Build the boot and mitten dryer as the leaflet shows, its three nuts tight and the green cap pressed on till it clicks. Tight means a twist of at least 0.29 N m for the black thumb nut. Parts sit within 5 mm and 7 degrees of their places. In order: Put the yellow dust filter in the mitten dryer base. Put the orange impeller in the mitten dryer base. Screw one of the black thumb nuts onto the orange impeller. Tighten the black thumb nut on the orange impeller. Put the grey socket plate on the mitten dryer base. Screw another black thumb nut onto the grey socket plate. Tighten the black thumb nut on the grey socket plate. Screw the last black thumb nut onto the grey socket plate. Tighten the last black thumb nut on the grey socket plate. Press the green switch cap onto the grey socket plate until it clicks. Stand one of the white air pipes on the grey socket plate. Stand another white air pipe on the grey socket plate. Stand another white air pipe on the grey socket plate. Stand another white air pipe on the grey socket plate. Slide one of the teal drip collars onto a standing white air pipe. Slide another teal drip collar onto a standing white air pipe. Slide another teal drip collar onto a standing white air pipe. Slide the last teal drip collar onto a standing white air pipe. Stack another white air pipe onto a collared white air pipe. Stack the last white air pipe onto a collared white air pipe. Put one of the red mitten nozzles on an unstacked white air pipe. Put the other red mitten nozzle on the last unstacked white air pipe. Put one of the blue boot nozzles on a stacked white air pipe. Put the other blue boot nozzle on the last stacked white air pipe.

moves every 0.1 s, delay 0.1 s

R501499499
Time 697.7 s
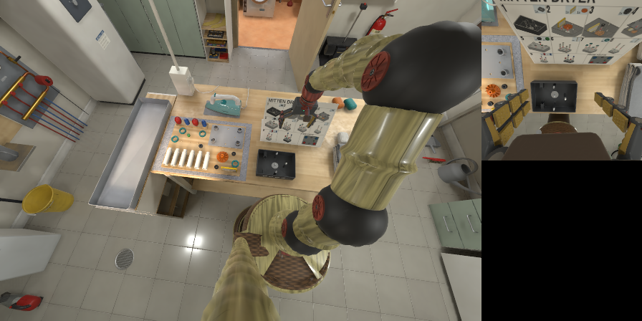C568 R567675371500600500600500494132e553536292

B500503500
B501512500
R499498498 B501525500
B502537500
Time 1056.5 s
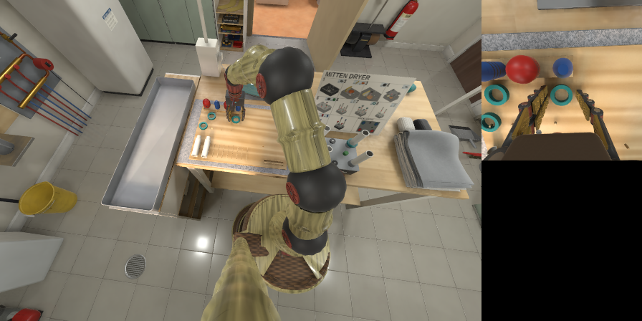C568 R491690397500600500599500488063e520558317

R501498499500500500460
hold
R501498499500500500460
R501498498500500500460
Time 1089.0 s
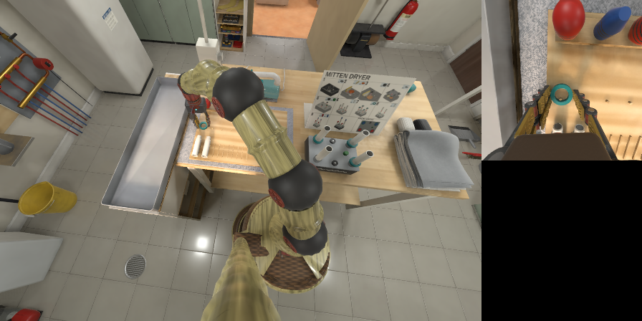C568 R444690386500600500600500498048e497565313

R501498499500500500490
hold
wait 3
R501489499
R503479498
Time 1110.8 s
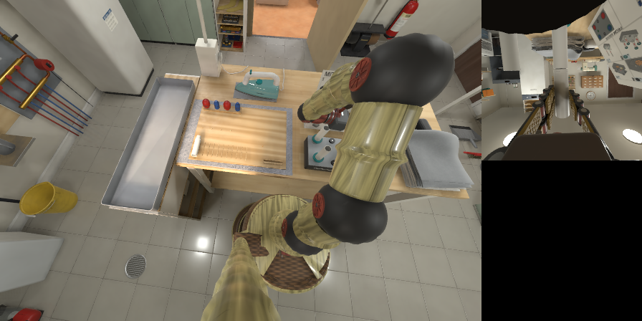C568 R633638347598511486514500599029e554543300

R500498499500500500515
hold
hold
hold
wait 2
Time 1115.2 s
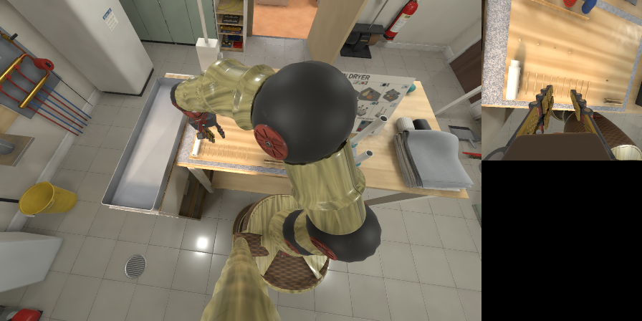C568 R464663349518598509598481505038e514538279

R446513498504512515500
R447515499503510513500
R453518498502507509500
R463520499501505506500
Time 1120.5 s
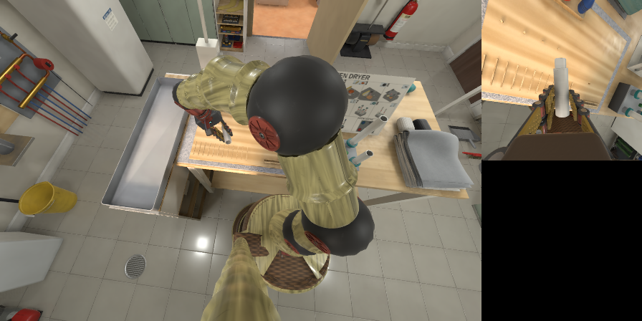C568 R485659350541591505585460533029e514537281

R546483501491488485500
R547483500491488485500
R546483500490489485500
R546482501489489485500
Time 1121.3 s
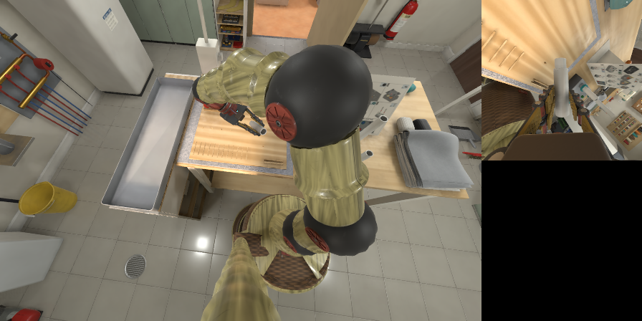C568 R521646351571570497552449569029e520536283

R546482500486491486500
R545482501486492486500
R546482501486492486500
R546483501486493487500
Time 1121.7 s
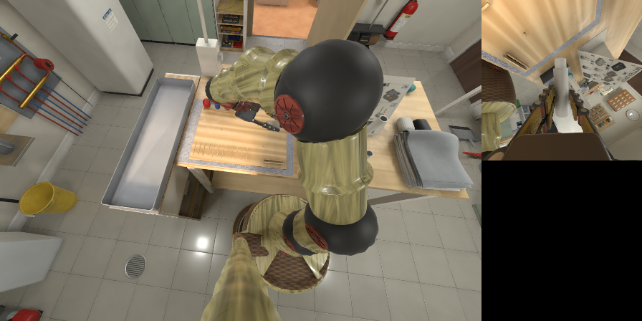C568 R538640352583555494535456583029e522536285

R546483501485494487500
R545482501484494487500
R545482501484495487500
R545483501484495487500
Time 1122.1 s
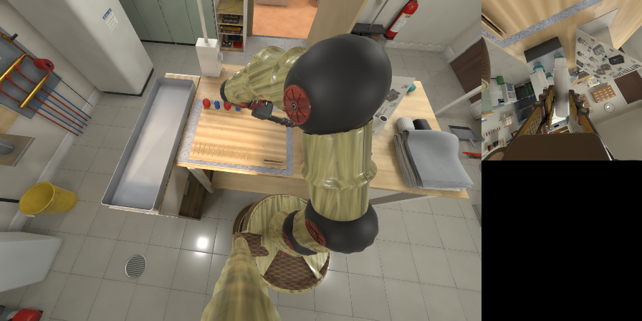C568 R556633352592539490522471593029e526536287

R546484500484496487500
R546485501483497488500
R548486501484498489500
R551488501486498490500
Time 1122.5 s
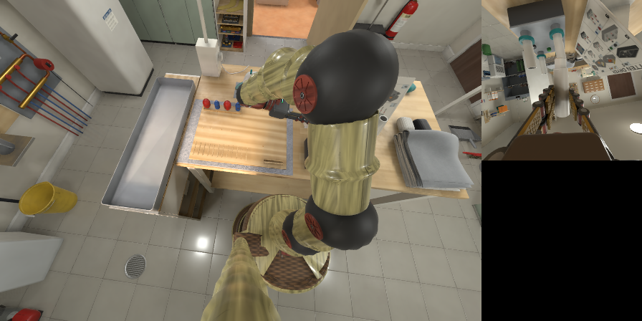C568 R572628353596524487516488598029e529537290

R548491501489498492500
R539497500493499495500
R526505500497499497500
R514512500
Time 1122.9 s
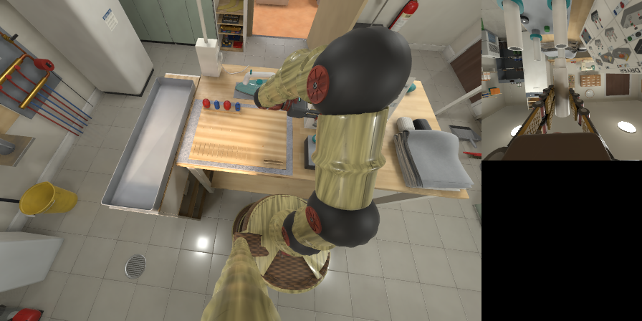C568 R590626353598513486514500599029e535539295

R506513500
hold
hold
hold
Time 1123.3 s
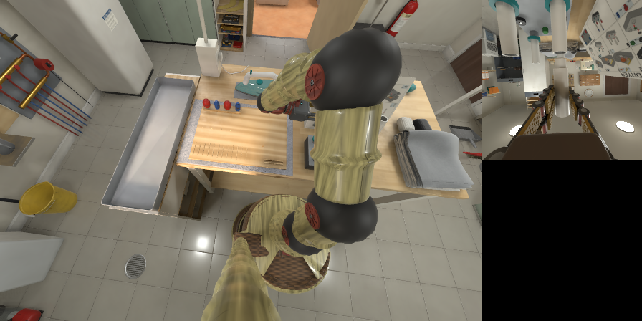C568 R591630353598512487513500599029e535540297

hold
hold
hold
hold
hold
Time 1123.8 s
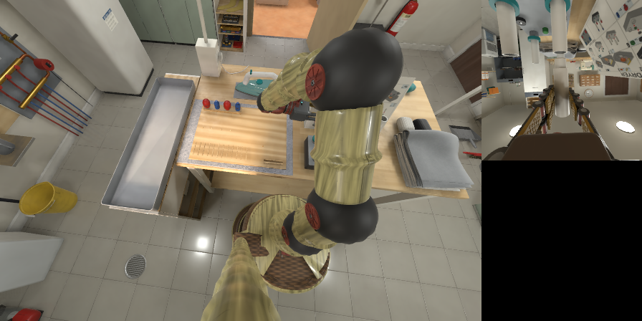C568 R591630353598512487513500599029e535540297

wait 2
R502504499
R503509499
R503512499499500499500
R502512499
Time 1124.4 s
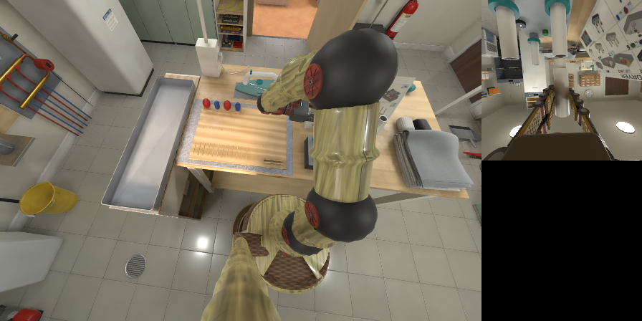C568 R592633354598511487513500599029e535542300

R501512498500500500500
R501510498
R501506498
hold
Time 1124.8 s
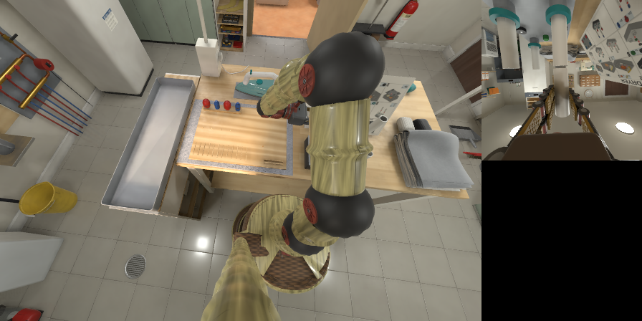C568 R592638353598511487513500599029e535544302

hold
hold
R501498499500500500515
hold
hold
R501499499
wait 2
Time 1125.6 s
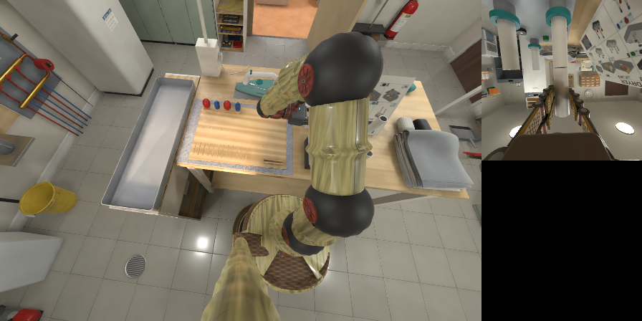C568 R592638353598511487513500599029e535544302

hold
hold
hold
hold
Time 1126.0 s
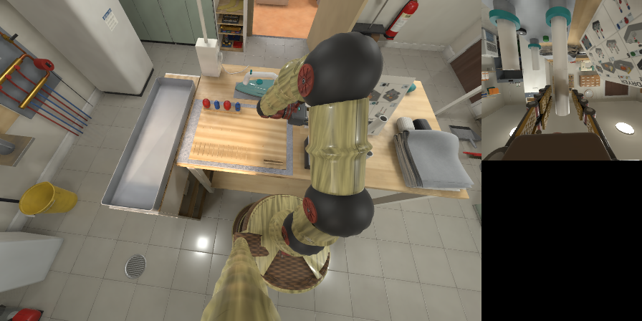C568 R592638353598511487513500599044e535544303

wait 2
R490496500
R479493502500500500513
R467492506501500501500
R461494509502501503500
R456499515505501508500
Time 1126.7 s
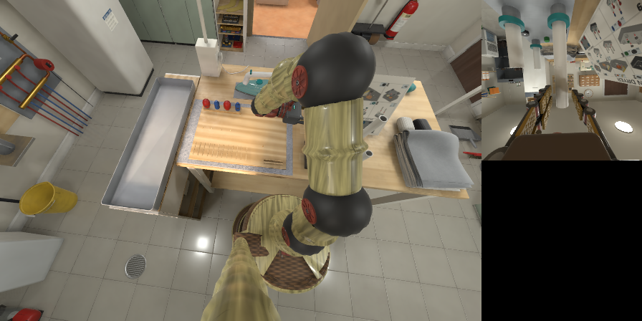C568 R582636355598512487513499599044e529544302

R455503520508502512500
R456506522511502516500
R459507522511503517500
R460507522512503518500
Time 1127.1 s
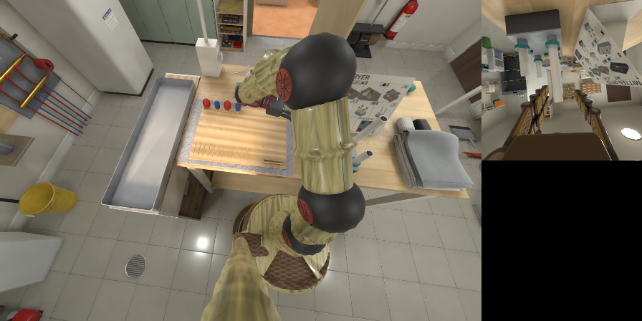C568 R564638363595530487516491598057e524544301

R460507523511504518500
R459508524511504518500
R460509524511505518500
R461509524511506518500
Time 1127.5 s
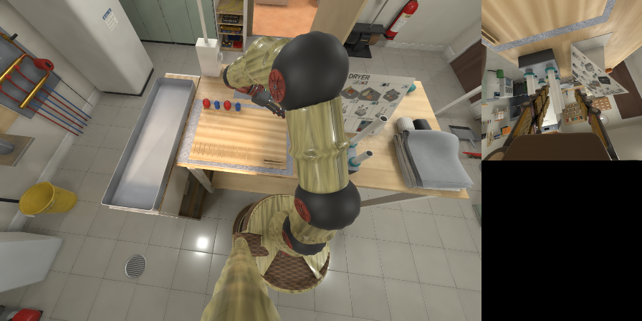C568 R549641372586550488524482595057e522543302

R461508524510506518500
R460509524510506518500
R459509524510506519500
R459509524509507519500
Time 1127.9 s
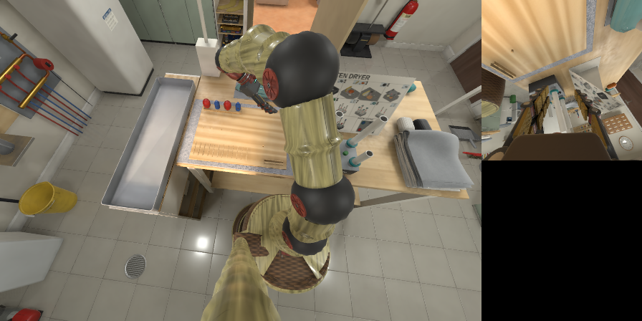C568 R531645383569572490538475589057e520545304

R460508524509507519500
R460508524508508519500
R460508524508508519500
R460508524507509519500
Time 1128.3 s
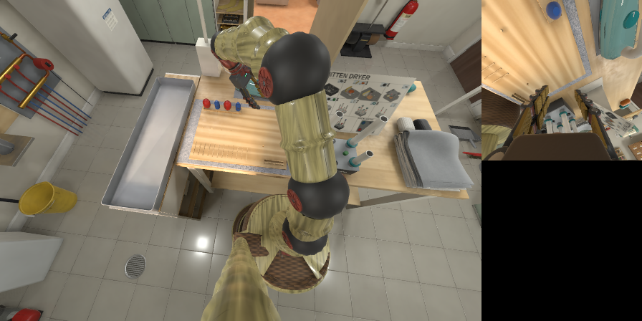C568 R517649392551586493551477583057e519547307

R460509524507509519500
R460509524506509519500
R460511524505509519500
R460512524505509519500
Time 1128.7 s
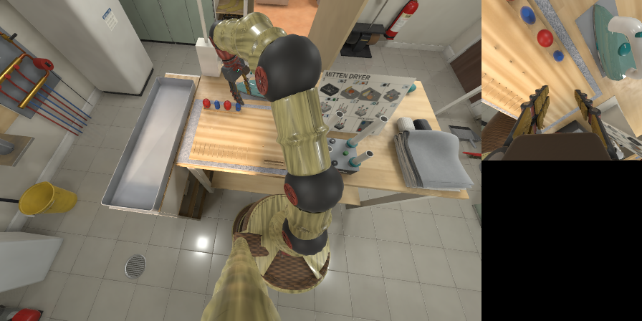C568 R498653403525597496567486572057e518552313

R461514524505509518500
R464517522503507515500
R470520519502505511500
R481521512
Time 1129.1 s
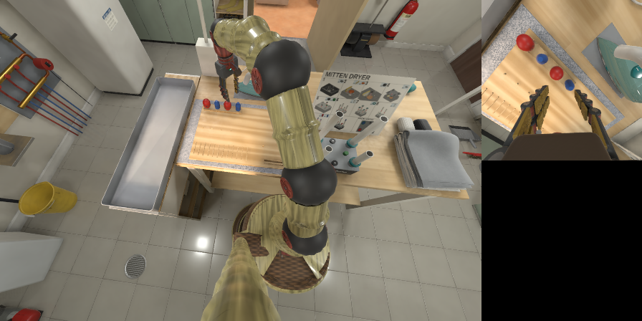C568 R482660412504600499577498564057e516558320

R491518505
R499510500
hold
R502498499
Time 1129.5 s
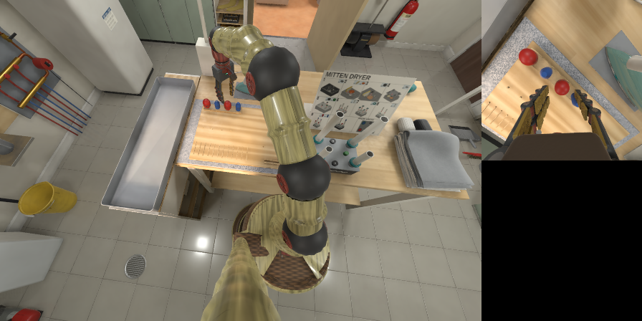C568 R479667414501600499578500563057e515561322

hold
hold
R501499499
hold
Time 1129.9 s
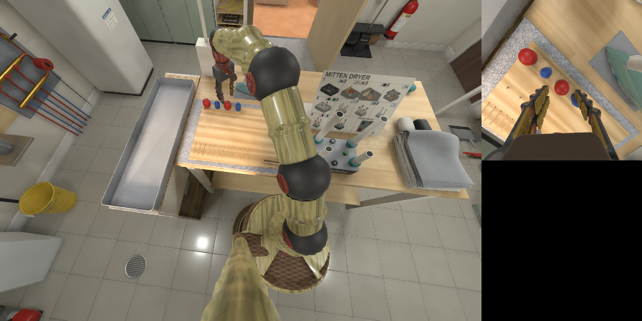C568 R479667415500600500578500563057e515561322

hold
hold
R502509498
R502519497
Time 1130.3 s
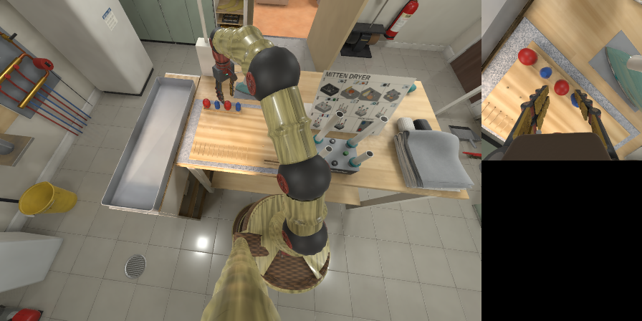C568 R479668415500600500578500563057e515561322

R502527497
R501524499
R501523498
R501520498
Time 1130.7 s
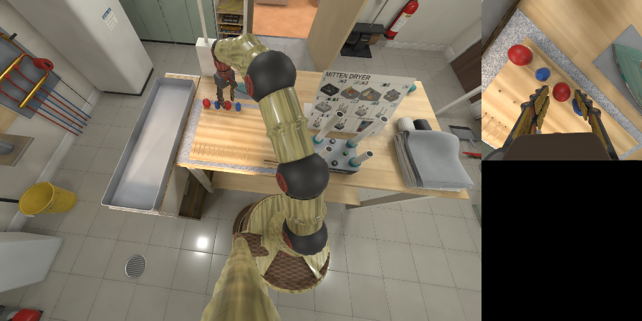C568 R479679414500600499578500563057e514565324

R501511498
hold
hold
R501498499501500501460
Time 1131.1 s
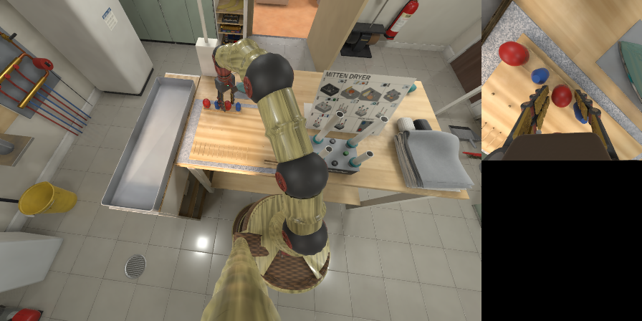C568 R479682414500600500578500563057e514566325

R501498499500500501460
R501498499500500500460
hold
R501498499500500500460
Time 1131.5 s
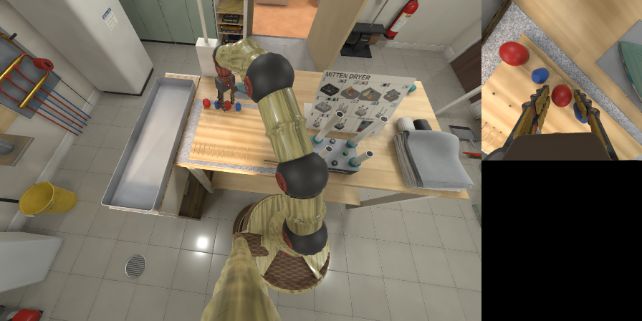C568 R479682414500600500578500563051e514566325

R501498499500500500460
R501498499500500500490
R501498499500500500490
R501498498500500500490
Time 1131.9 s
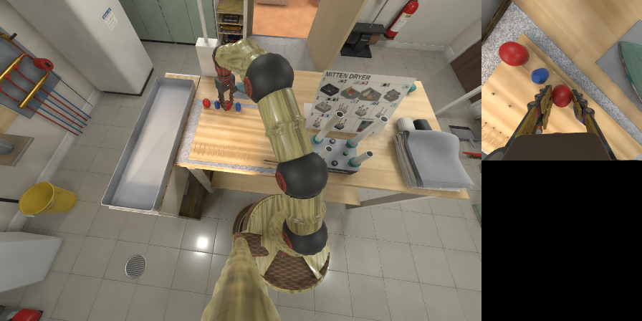C568 R479682414500600500578500563041e514567325

hold
hold
R501498499
hold
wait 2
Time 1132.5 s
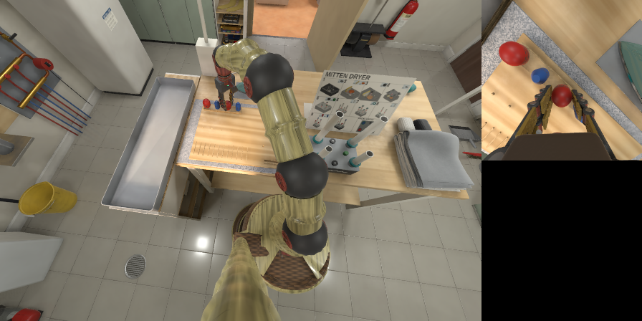C568 R479682414500600500578500563041e514567325

hold
R501489499
R501478499
R502466498
R503461496
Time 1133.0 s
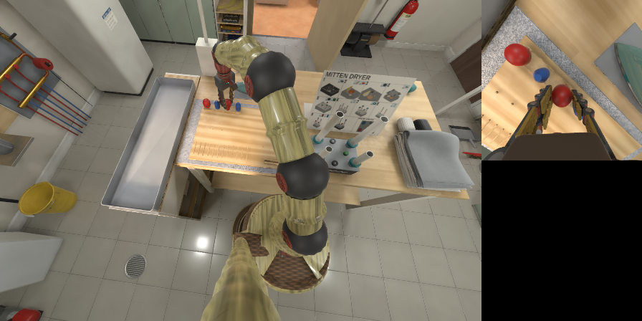C568 R479677414500600500578500563041e514565324

R506455492
R509452488
R513453481
R517458476
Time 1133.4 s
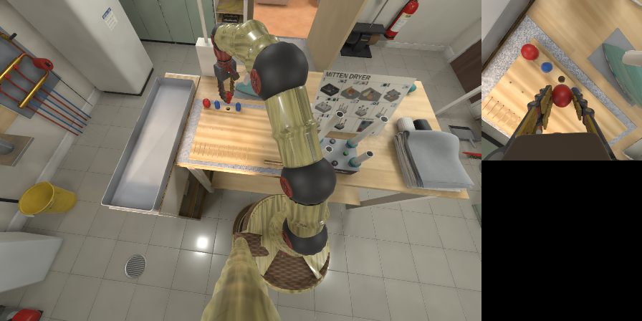C568 R482658410500600500578500563041e518554316

R522465470
R525470465
R529476459
R532481455
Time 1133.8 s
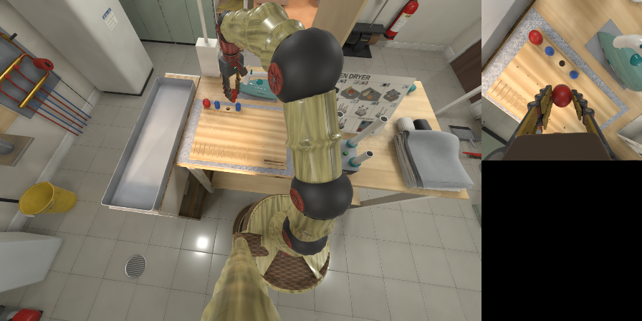C568 R490647399500600501578500563041e523545306

R535487453
R535491453
R537493454
R539493455
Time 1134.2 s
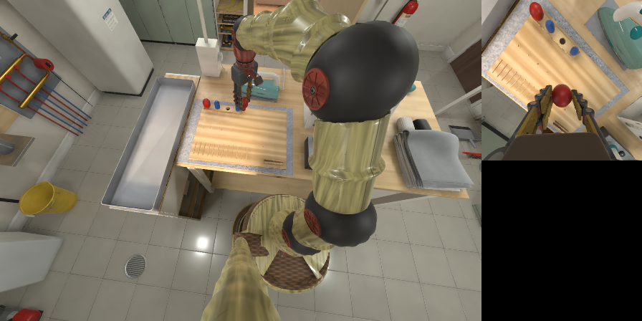C568 R504642379500600501578500563041e533533285

R541494457
R543494459
R546493462
R548493464
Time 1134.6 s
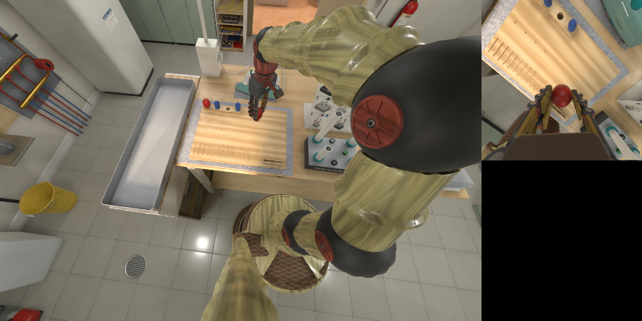C568 R518640365499600501578500563041e539528273

R550493467
R551493469
R553492473
R554492475
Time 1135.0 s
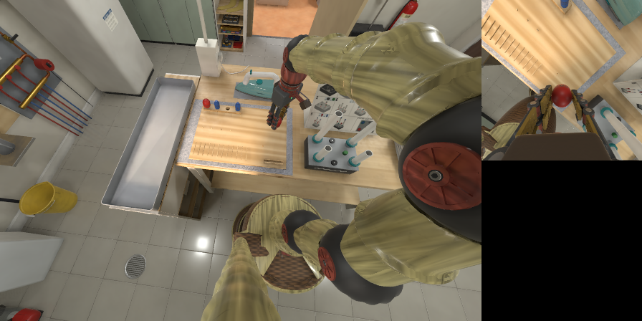C568 R540637351499600500578501563041e545525255

R555492478
R556493480
R557493482
R558493482
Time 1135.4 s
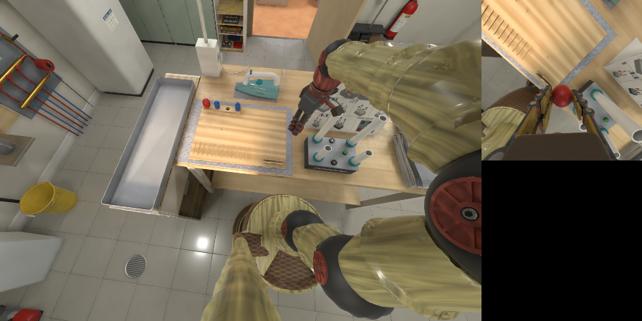C568 R562635343499600500578501563041e545525248

R558492483
R558492483
R558492483
R557493483
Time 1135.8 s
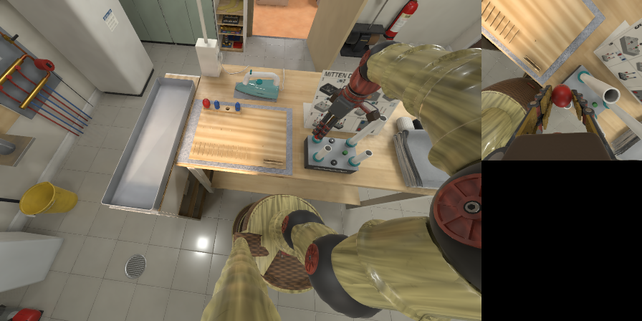C568 R581632337499600500578501563041e545525247

R557493483
R558493483
R558494483
R558495483
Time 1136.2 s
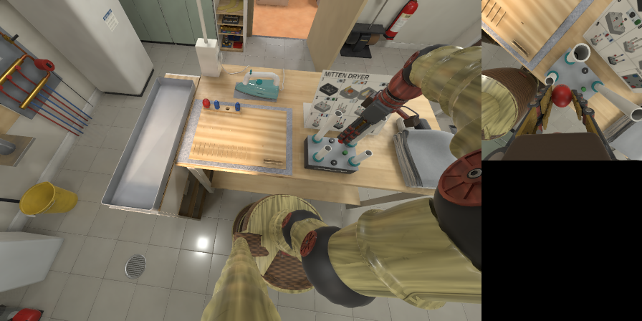C568 R604630331499600500578501563041e547525250

R556498483
R554500483
R546505486
R535509489
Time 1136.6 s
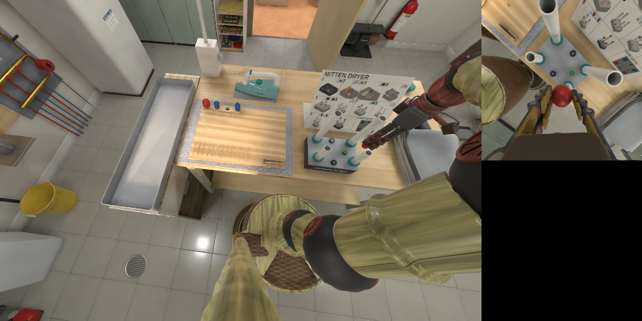C568 R627630324499600500578501563041e555526256

R520514493
R509514496
R502510499
hold
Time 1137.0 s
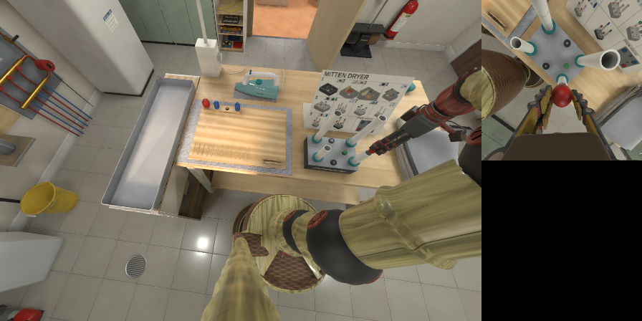C568 R632636322500600499578500563041e559527259

R499499499
hold
hold
hold
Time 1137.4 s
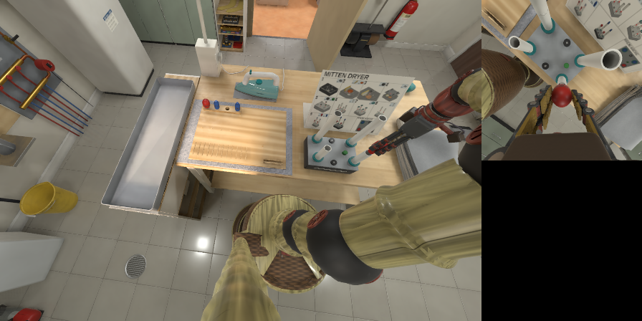C568 R633636322500600499578500563041e559527259

hold
R497498500
hold
hold
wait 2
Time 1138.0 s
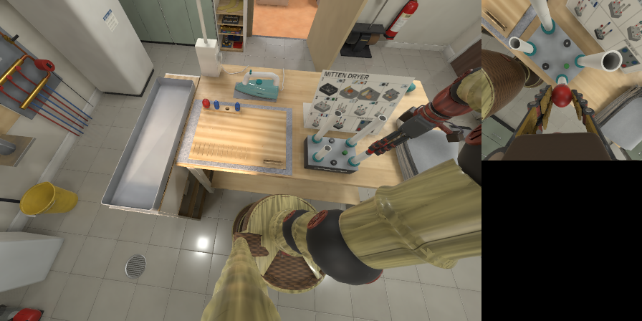C568 R632636322500600499578500563041e559527259

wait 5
R500504499
R501510499
R500514498
R500512498
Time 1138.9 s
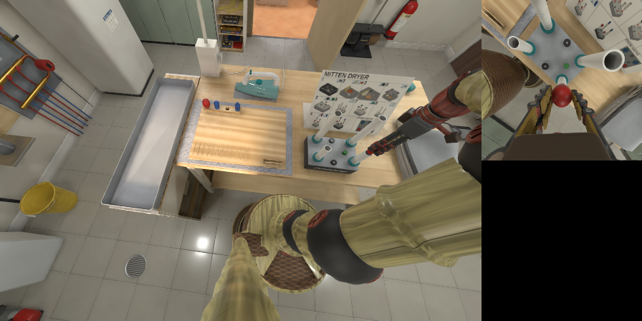C568 R633639322500600499578500563041e560527260

R499511498
R499510499
R498506499
hold
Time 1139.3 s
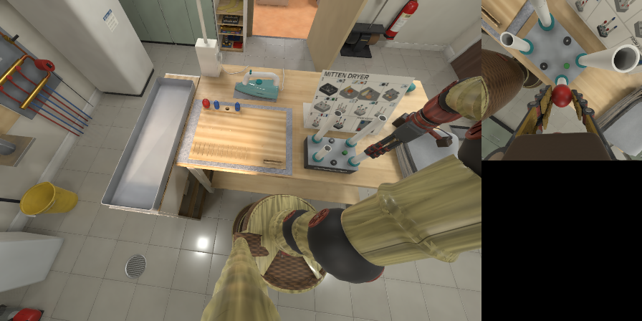C568 R633644322500600499578500563041e561528261

hold
R499499499
hold
R499499499500500500515
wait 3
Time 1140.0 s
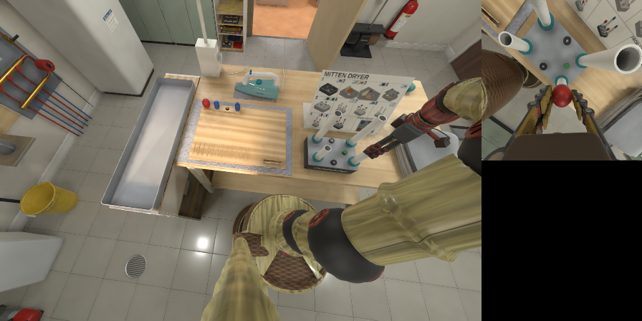C568 R633644322500600500578500563041e562528261

hold
hold
hold
hold
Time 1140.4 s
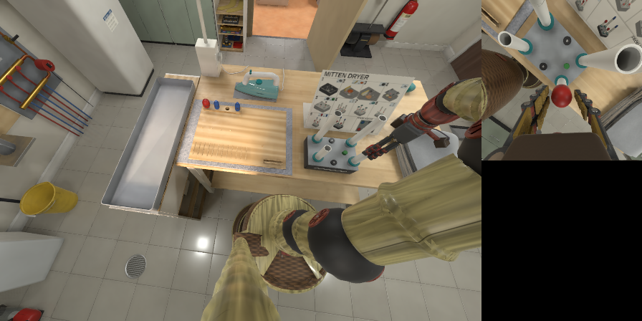C568 R633644322500600499578500563057e562528261

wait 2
R499487499
R498475499
R497462500501501499500
R494457501
